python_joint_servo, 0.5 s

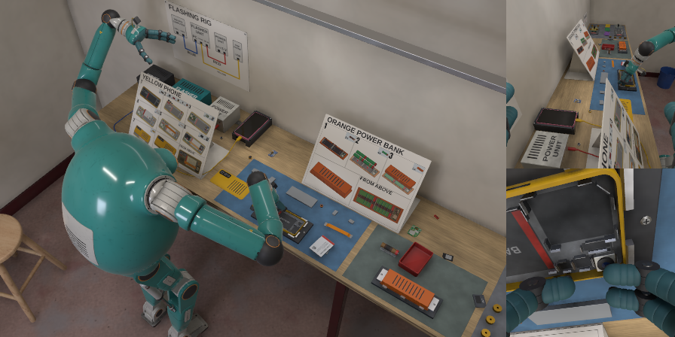R joints 32 75 -37 128 50 -74 -29, 413 -311 24, 40 -1 -92, 4 100 1, 22, tips 0 -21 130, 12 18 127, -12 19 130. L joints 44 64 20 91 -54 92 -130, 440 309 421, 24 -93 -30, -97 -24 -4, 126, tips 0 75 145, 12 -74 147, -12 -74 147. Torso joints 476. Base. Camera -484 -1116 1609, 46 47 -75, 69 -72 -3
right.servo_j([0.553, 1.307, -0.642, 2.236, 0.865, -1.289, -0.502])
right.gripper.move(0.022)
right.move_thumb(0.000, -0.021, 0.130)
right.move_index(0.012, 0.018, 0.127)
right.move_middle(-0.012, 0.019, 0.130)
left.servo_j([0.771, 1.125, 0.342, 1.589, -0.943, 1.606, -2.263])
left.gripper.move(0.126)
left.move_thumb(0.000, 0.075, 0.145)
left.move_index(0.012, -0.074, 0.147)
left.move_middle(-0.012, -0.074, 0.147)
torso.move(0.476)
base.move(0.000, 0.000, 0.000)

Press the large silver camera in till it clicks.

right.servo_j([0.654, 1.300, -0.649, 2.268, 0.919, -1.392, -0.541])
right.gripper.move(0.025)
right.move_index(0.012, 0.024, 0.136)
right.move_middle(-0.012, 0.019, 0.131)
left.servo_j([0.772, 1.128, 0.346, 1.590, -0.941, 1.607, -2.262])
